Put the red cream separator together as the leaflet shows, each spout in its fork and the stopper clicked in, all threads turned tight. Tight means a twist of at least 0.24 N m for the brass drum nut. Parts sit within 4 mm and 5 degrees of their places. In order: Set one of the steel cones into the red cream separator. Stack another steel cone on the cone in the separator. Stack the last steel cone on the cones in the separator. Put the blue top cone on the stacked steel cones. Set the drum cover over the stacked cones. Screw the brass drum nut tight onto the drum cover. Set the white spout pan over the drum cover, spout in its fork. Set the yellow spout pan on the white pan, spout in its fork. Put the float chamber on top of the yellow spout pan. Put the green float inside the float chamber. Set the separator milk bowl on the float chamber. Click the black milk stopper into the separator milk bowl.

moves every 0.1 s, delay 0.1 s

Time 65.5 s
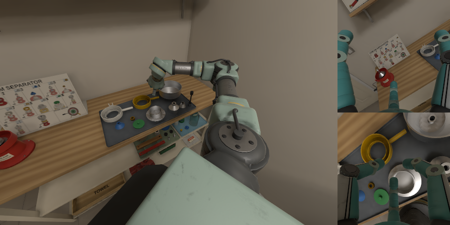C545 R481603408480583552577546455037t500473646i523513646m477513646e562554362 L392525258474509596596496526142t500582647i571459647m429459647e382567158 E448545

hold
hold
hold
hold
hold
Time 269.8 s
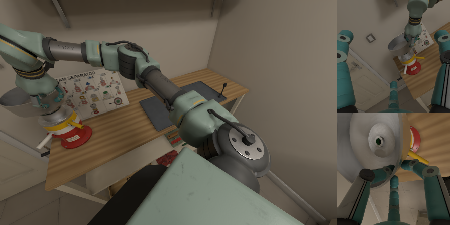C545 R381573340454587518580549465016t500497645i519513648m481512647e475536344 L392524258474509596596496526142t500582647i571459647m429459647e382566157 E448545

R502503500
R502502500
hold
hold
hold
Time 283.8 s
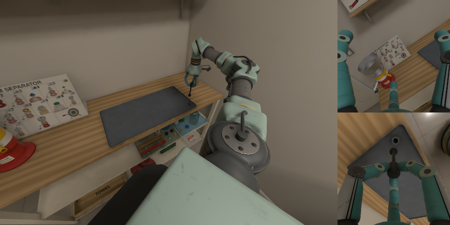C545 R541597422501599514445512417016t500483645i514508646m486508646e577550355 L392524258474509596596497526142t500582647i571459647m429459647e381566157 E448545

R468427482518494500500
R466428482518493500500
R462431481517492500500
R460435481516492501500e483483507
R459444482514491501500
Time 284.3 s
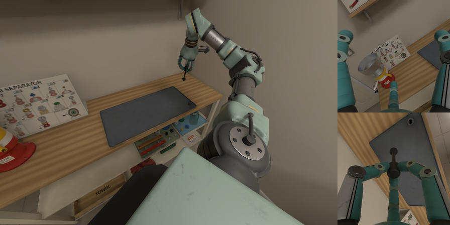C545 R526566416498592540454535418016t500483645i514508646m486508646e575545356 L392524258474509596596497526142t500582647i571459647m429459647e381566158 E448545

R461453484512492501500
R468467488508493500500e482481506
R476479491505495501500e489486503
R487489495e494490501
R495495497501498501500
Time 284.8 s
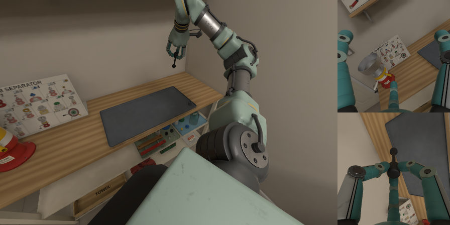C545 R511550411492585552462546420016t500483645i514508646m486508646e570538358 L392524258474509596596496526142t500582647i571459647m429459647e381566158 E448545

hold
hold
hold
hold
B504500506
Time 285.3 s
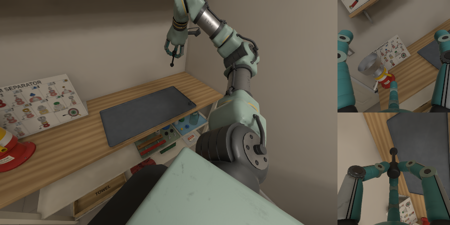C545 R510549411491585553463546420016t500483645i514508646m486508646e569538357 L392524258474509596596497526142t500582647i571459647m429459647e381566158 E448545

B510501515
B517502526
R496499500500500499500 B523504536
B530505546
B536506555
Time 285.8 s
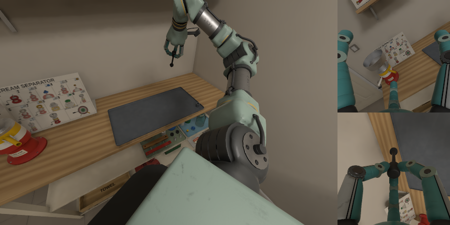C545 R509550411491585552463546419016t500483645i514508646m486508646e563538360 L391524258474509596596497526142t500582647i571459647m429459647e379566156 E448545

B540507563
B544508569
B547508573
R500498497 B550509577
B551510580
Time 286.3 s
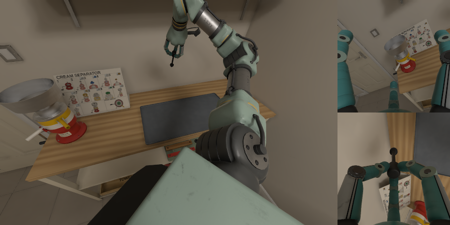C545 R510549411492585552463546419016t500483645i514508646m486508646e562538361 L391524258474509596596497526142t500582647i571459647m429459647e380566155 E448545

B551510580
B550509579
B549509577
B547509573
B543508566
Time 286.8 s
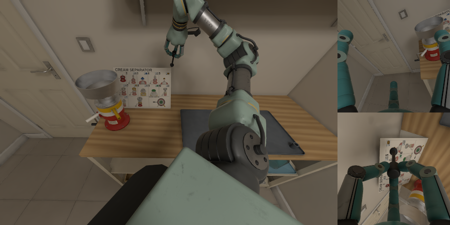C545 R510550411492585552463546419016t500483645i514508646m486508646e564538360 L392524258474509596596496526142t500582647i571459647m429459647e381566155 E448545

B538506559
B533505552
B527504543
B521503533
B515502522
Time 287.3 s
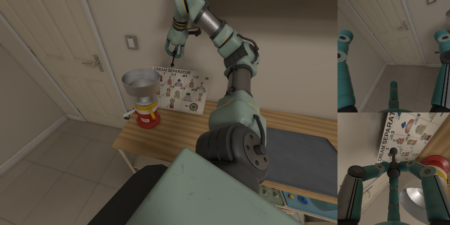C545 R511550410492585552463546419016t500483645i514508646m486508646e571538357 L392524258474509596597496526142t500582647i571459647m429459647e382566157 E448545

B508501512
hold
hold
Rt500528483i466479471
hold
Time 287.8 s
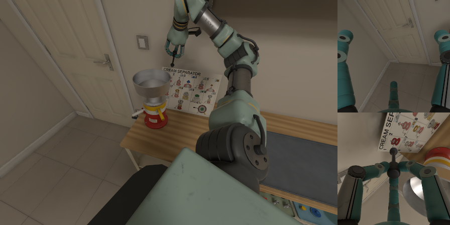C545 R511549411492585553463546420016t500483645i514508646m486508646e570538357 L392523258474509596596497526142t500582647i571459647m429459647e381566157 E448545

hold
hold
hold
hold
hold
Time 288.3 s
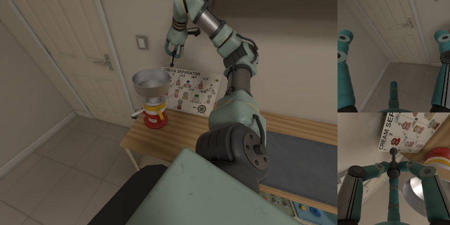C545 R510550411492585553463546419016t500483645i514508646m486508646e570538357 L392524258474509596596496526142t500582647i571459647m429459647e381566158 E448545

hold
hold
hold
R495494497499499500500
R488488494498497500500e490488502
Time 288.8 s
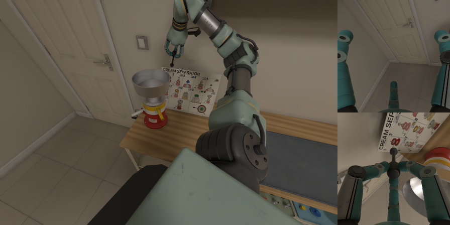C545 R510549411492585552463546419016t500483645i514508646m486508646e569538358 L392524258474509596596497526142t500582647i571459647m429459647e381566158 E448545

R477479488495495499500e481474502
R467472482492492498500e472461501
R458465474487490496500e461448498
R453462466482489494500e452439493
R454464460477488492500e445439489
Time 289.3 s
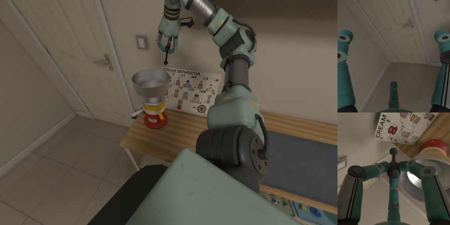C545 R497540404489591540473536411016t500483645i514508646m486508646e556520357 L392523258474509596596497526142t500582647i571459647m429459647e381566158 E448545

R459471457474489491500
R468485460475490492500
R476500467479492493500
R486518478485495495500
R493532488491497496500
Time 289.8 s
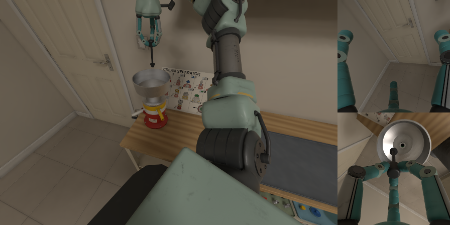C545 R482533387498600506490505401016t500483645i514508646m486508646e538506354 L392524258474509596596496526142t500582647i571459647m429459647e381566158 E448545

R499542494
R501546497
R502543499
R501537499
R501527499
